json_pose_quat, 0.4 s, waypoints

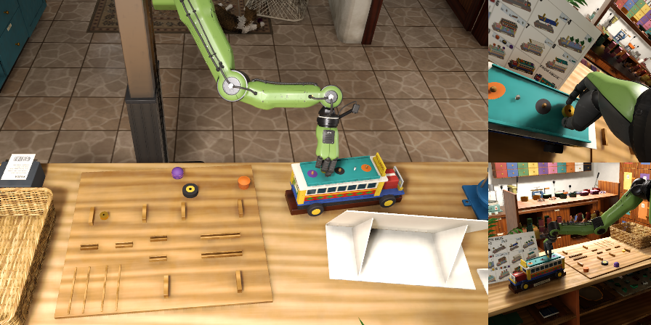R 480 -551 166, 0 5 -100, -14 -99 -5, 16, tips 12 26 125, 19 68 126, 6 45 69, -10 42 61. Base. Camera 105 -1492 1172, 9 69 -72, 100 -8 4
{"arm": {"position": [0.480, -0.551, 0.166], "rotation": [0.023, -0.997, 0.071, 0.002], "gripper": 0.016, "thumb": [0.012, 0.026, 0.125], "index": [0.019, 0.068, 0.126], "middle": [0.006, 0.045, 0.069], "ring": [-0.010, 0.042, 0.061]}, "base": [0.000, 0.000, 0.000]}

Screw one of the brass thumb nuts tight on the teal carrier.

{"arm": {"rotation": [0.023, -0.997, 0.071, 0.003], "gripper": 0.000, "thumb": [0.004, 0.039, 0.124], "index": [0.027, 0.055, 0.124]}}
